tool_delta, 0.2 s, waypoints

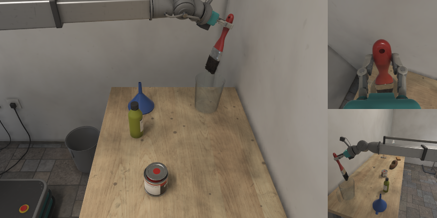R 224 338 869, 84 43 33, 38 -2 -93, 30. Camera 702, 1 64 76, 100 -1 0

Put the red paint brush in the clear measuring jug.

R497500502500500500470
